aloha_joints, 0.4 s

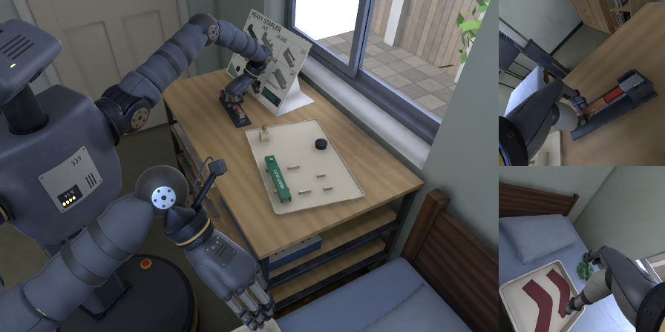R joints 98 18 -68 84 61 -98 59, 610 -38 310, 0 0 -100, 100 0 0, 96, tips 15 -12 123, 21 106 124, 4 106 125, -13 107 122, -28 104 102. L joints -13 112 -70 60 -22 87 -18, 76 711 54, -1 -1 -100, 59 81 -1, 8, tips 15 -34 124, 23 -58 125, 6 -58 125, -10 -43 56, -22 -42 51. Torso joints 604. Base. Camera 806 -273 880, -41 60 -69, 84 54 -3
[-0.224, 1.951, -1.218, 1.047, -0.384, 1.516, -0.318, 0.08, 0.015, -0.034, 0.124, 0.023, -0.058, 0.125, 0.006, -0.058, 0.125, -0.010, -0.043, 0.056, -0.022, -0.042, 0.051, 1.707, 0.311, -1.194, 1.470, 1.065, -1.707, 1.031, 1.00, 0.015, -0.012, 0.123, 0.021, 0.106, 0.124, 0.004, 0.106, 0.125, -0.013, 0.107, 0.122, -0.028, 0.104, 0.102, 0.604, 0.000, 0.000, 0.000]

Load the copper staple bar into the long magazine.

[-0.224, 1.951, -1.218, 1.047, -0.384, 1.517, -0.319, 0.12, 0.015, -0.032, 0.125, 0.023, -0.060, 0.126, 0.006, -0.060, 0.125, -0.010, -0.043, 0.056, -0.021, -0.041, 0.051, 1.707, 0.311, -1.194, 1.470, 1.065, -1.707, 1.031, 1.00, 0.015, -0.012, 0.123, 0.021, 0.106, 0.124, 0.004, 0.106, 0.125, -0.013, 0.107, 0.122, -0.028, 0.104, 0.102, 0.604, 0.000, 0.000, 0.000]
